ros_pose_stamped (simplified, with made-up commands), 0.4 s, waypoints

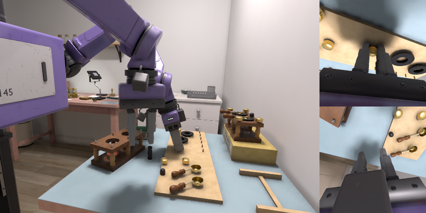R 448 -47 113, 0 0 -100, 92 39 0, 31. L 533 127 26, 31 4 -95, -15 99 0, 18. Base. Camera 535 -414 263, -12 97 -20, 99 13 2
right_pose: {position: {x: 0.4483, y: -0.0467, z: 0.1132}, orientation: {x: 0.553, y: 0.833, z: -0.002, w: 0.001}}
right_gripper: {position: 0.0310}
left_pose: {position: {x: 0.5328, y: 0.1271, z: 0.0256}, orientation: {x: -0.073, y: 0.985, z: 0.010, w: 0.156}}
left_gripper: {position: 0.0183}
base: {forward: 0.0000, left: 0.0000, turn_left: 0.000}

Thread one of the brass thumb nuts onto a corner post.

right_pose: {position: {x: 0.4483, y: -0.0466, z: 0.1132}, orientation: {x: 0.553, y: 0.833, z: -0.002, w: 0.001}}
left_pose: {position: {x: 0.5320, y: 0.1271, z: 0.0393}, orientation: {x: -0.078, y: 0.985, z: 0.009, w: 0.151}}
left_gripper: {position: 0.0083}
